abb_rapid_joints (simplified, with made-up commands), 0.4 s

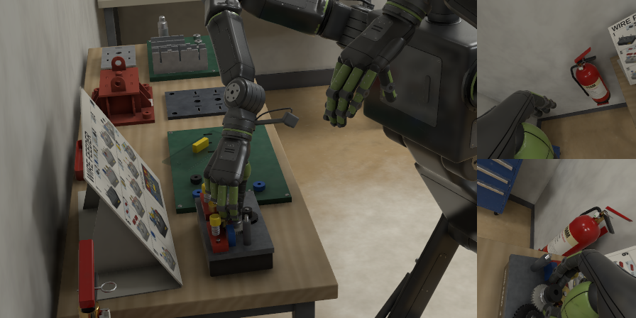R joints 116 35 -132 117 -121 33 -117, 464 -84 964, 1 -1 -100, 80 61 0, 29, tips 15 25 124, 24 69 125, 6 69 125, -9 40 66, -22 39 60. L joints 128 54 -80 113 95 -100 60, 403 209 1279, 0 0 -100, -100 0 0, 96, tips 15 12 123, 21 -106 124, 4 -106 125, -13 -107 122, -28 -104 102. Torso joints 447. Base. Camera 1109 1028 1766, -45 -76 -47, -85 53 -4
T_ROB_R: MoveAbsJ [116.3,34.6,-131.9,116.8,-120.8,32.7,-116.6], v10, fine, tool0;
T_ROB_R: g_MoveTo 29.3;
T_ROB_R: Set_thumb [14.7,24.8,123.9];
T_ROB_R: Set_index [23.7,69.5,124.9];
T_ROB_R: Set_middle [6.0,68.7,125.4];
T_ROB_R: Set_ring [-9.5,40.2,66.1];
T_ROB_R: Set_little [-21.6,39.0,59.6];
T_ROB_L: MoveAbsJ [128.1,53.8,-79.6,112.8,95.0,-100.2,59.6], v10, fine, tool0;
T_ROB_L: g_MoveTo 96.0;
T_ROB_L: Set_thumb [15.0,12.0,123.1];
T_ROB_L: Set_index [21.1,-105.6,124.2];
T_ROB_L: Set_middle [4.0,-106.2,125.3];
T_ROB_L: Set_ring [-12.5,-106.9,121.5];
T_ROB_L: Set_little [-28.1,-104.4,102.2];
Set_torso [447.2];
Set_base [0.0,0.0,0.0];

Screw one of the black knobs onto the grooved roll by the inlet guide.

T_ROB_R: MoveAbsJ [116.1,34.8,-131.6,116.7,-120.9,33.0,-116.2], v10, fine, tool0;
T_ROB_R: g_MoveTo 24.9;
T_ROB_R: Set_thumb [14.7,28.8,124.9];
T_ROB_R: Set_index [23.6,66.5,125.9];
T_ROB_R: Set_middle [6.5,64.7,125.4];
T_ROB_R: Set_ring [-9.5,40.4,66.1];
T_ROB_R: Set_little [-21.5,39.0,59.7];
T_ROB_L: MoveAbsJ [128.1,53.8,-79.6,112.8,95.1,-100.2,59.6], v10, fine, tool0;
Set_base [0.1,0.1,0.0];
